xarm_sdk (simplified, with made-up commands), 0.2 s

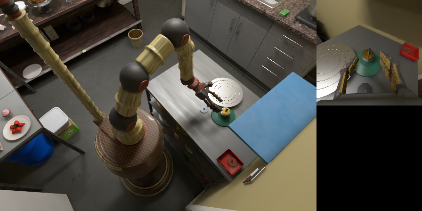R 540 -267 124, 22 -81 -55, -92 -36 17, 73. Base. Camera -89 -377 1146, 32 35 -88, 66 -75 -6
arm.set_servo_cartesian([540.4, -267.5, 123.6, 162.9, -54.7, -54.3])
arm.set_gripper_position(473)
base.move(0.0, 0.0, 0.0)

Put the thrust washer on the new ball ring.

arm.set_servo_cartesian([526.9, -218.3, 104.0, 163.1, -53.2, -56.5])
base.move(0.0, -0.1, 0.0)
